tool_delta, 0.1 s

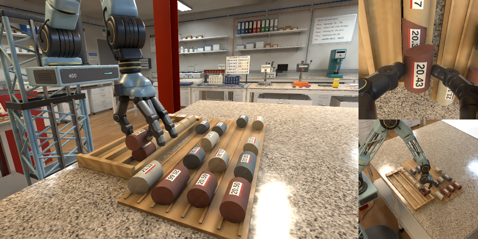R -127 194 558, 4 100 -2, 90 -4 -43, 38, tips 0 -32 176, 30 102 174, 0 29 178, -30 94 176. Base. Camera 301, -1 27 96, 100 3 0

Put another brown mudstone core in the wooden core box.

R464494500500500500485t500527490i500500500m500460483r500500500
